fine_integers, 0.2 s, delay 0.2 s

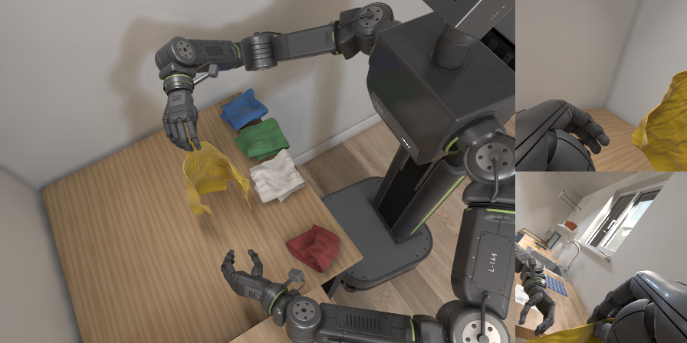R 581 -90 1181, 8 59 -80, 29 75 59, 0, tips 11 43 100, 18 46 105, 2 46 105, -10 40 102, -24 41 92. L 580 124 1021, -15 -88 -45, -95 25 -17, 30, tips 13 -18 104, 18 -61 105, 4 -60 105, -10 -61 103, -23 -63 92. Base. Camera 567 368 1802, -11 -48 -87, -92 38 -9
58139,-9033,118067,-4796,-29268,-9884,0,1080,4336,10012,1837,4560,10522,243,4630,10542,-1038,3966,10231,-2352,4126,9164,57996,12388,102087,12467,-18041,9663,2976,1264,-1813,10438,1766,-6056,10524,376,-6042,10532,-1046,-6093,10254,-2323,-6273,9182,0,0,0

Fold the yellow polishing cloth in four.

58154,-9031,118065,-4803,-29265,-9884,53,1693,6634,8416,1601,2556,9472,394,3543,9943,-1038,3959,10231,-2348,4121,9164,56724,10828,102100,12466,-18040,9662,3255,1264,-1614,10438,1771,-6082,10527,376,-6242,10532,-1046,-6293,10254,-2320,-6298,9182,-7,-2,-1
